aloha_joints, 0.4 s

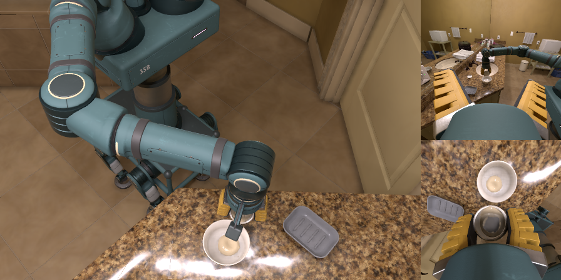R joints 40 74 72 72 96 -89 84, 659 -257 154, -3 4 -100, -82 -58 0, 49. L joints 21 19 3 100 65 83 51, 541 195 470, 18 -98 -7, -98 -18 -11, 87. Torso joints 217. Camera 834 -550 890, -39 42 -82, 72 70 2
[0.359, 0.337, 0.049, 1.739, 1.142, 1.456, 0.893, 1.00, 0.698, 1.298, 1.258, 1.254, 1.676, -1.548, 1.467, 0.57, 0.217]

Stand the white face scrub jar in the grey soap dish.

[0.357, 0.335, 0.049, 1.736, 1.143, 1.457, 0.898, 1.00, 0.650, 1.297, 1.170, 1.363, 1.454, -1.435, 1.435, 0.45, 0.215]
